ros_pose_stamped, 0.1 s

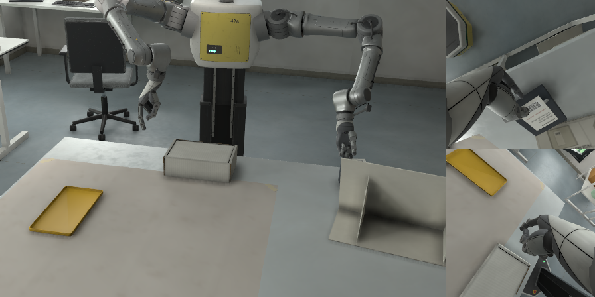R 657 -211 212, 6 49 -87, -11 -86 -50, 0, tips 27 85 102, 31 119 131, 6 43 70, -11 41 64. L 622 505 77, 95 5 -31, 31 3 95, 13, tips 15 -30 135, 17 -71 135, 7 -47 80, -11 -43 71. Base. Camera 2447 42 975, -90 -1 -44, -3 100 3
right_pose: {position: {x: 0.6566, y: -0.2109, z: 0.2124}, orientation: {x: -0.964, y: 0.060, z: -0.016, w: 0.257}}
right_gripper: {position: 0.0000}
right_thumb: {thumb_x: 0.0271, thumb_y: 0.0849, thumb_z: 0.1023}
right_index: {index_x: 0.0310, index_y: 0.1188, index_z: 0.1311}
right_middle: {middle_x: 0.0056, middle_y: 0.0435, middle_z: 0.0695}
right_ring: {ring_x: -0.0110, ring_y: 0.0405, ring_z: 0.0637}
left_pose: {position: {x: 0.6217, y: 0.5048, z: 0.0773}, orientation: {x: 0.553, y: 0.590, z: 0.426, w: 0.406}}
left_gripper: {position: 0.0128}
left_thumb: {thumb_x: 0.0151, thumb_y: -0.0299, thumb_z: 0.1346}
left_index: {index_x: 0.0167, index_y: -0.0709, index_z: 0.1354}
left_middle: {middle_x: 0.0066, middle_y: -0.0470, middle_z: 0.0800}
left_ring: {ring_x: -0.0108, ring_y: -0.0434, ring_z: 0.0714}
base: {forward: 0.0000, left: 0.0000, turn_left: 0.000}

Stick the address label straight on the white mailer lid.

right_pose: {position: {x: 0.6564, y: -0.2110, z: 0.2126}, orientation: {x: -0.964, y: 0.059, z: -0.016, w: 0.257}}
right_thumb: {thumb_x: 0.0268, thumb_y: 0.0846, thumb_z: 0.1028}
right_index: {index_x: 0.0310, index_y: 0.1187, index_z: 0.1311}
right_middle: {middle_x: 0.0063, middle_y: 0.0435, middle_z: 0.0693}
right_ring: {ring_x: -0.0110, ring_y: 0.0408, ring_z: 0.0640}
left_pose: {position: {x: 0.6344, y: 0.5054, z: 0.0769}, orientation: {x: 0.553, y: 0.591, z: 0.426, w: 0.405}}
left_gripper: {position: 0.0129}
left_index: {index_x: 0.0164, index_y: -0.0714, index_z: 0.1355}
left_middle: {middle_x: 0.0065, middle_y: -0.0469, middle_z: 0.0800}
left_ring: {ring_x: -0.0108, ring_y: -0.0433, ring_z: 0.0713}
base: {forward: -0.0001, left: -0.0002, turn_left: 0.000}
